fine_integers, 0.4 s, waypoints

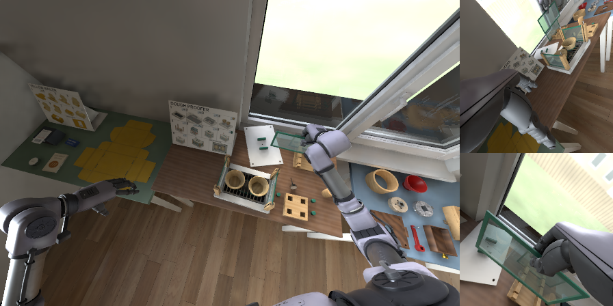R 482 -465 1185, 10 -5 -99, 89 -45 11, 0, tips 15 41 123, 21 54 125, 5 52 124, -12 42 56, -28 39 51. L 435 339 1214, 0 0 -100, -50 87 0, 96, tips 15 12 123, 26 -105 124, 5 -106 125, -16 -106 122, -40 -102 103. Base. Head -17 63. Camera 220 -19 1802, 43 -13 -89, -30 -95 0
48201,-46513,118493,25908,15999,913,0,1484,4123,12300,2106,5423,12486,500,5235,12439,-1171,4233,5638,-2755,3923,5105,43496,33893,121379,-8100,30350,-8,9600,1504,1200,12308,2592,-10546,12442,500,-10623,12529,-1611,-10633,12169,-3973,-10204,10317,0,0,0,-3012,10999

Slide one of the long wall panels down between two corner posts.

47734,-39237,122110,25958,16046,804,0,2119,8027,9787,1906,3122,11285,500,3233,11144,-1148,4156,5692,-2732,3931,5098,43506,33928,121432,-8100,30346,-20,9600,1500,1194,12310,2592,-10540,12445,500,-10616,12531,-1611,-10632,12169,-3972,-10201,10319,11,1,2,-2982,11000
